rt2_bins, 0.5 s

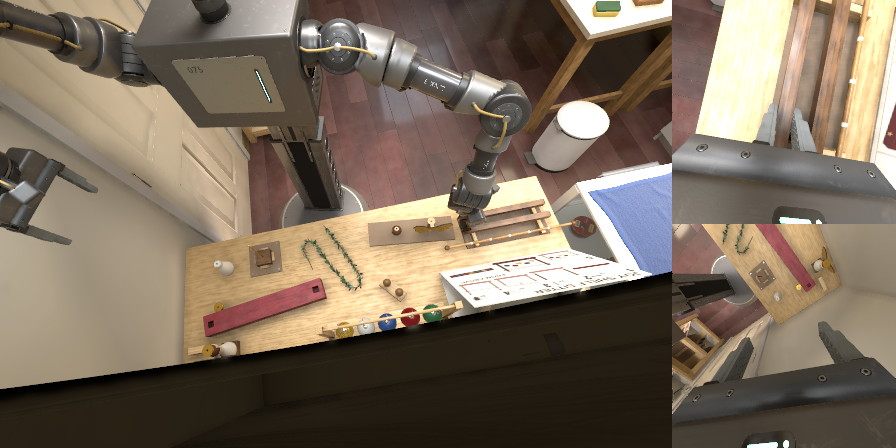R 500 -180 655, 0 0 -100, 99 -12 0, 92. L 209 688 37, -13 49 -86, 97 25 0, 19. Base. Camera 682 372 1104, -36 -16 -92, -9 99 -14

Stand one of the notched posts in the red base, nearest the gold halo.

0 128 128 128 128 128 128 43 128 128 139 128 128 128 254 128 128 128
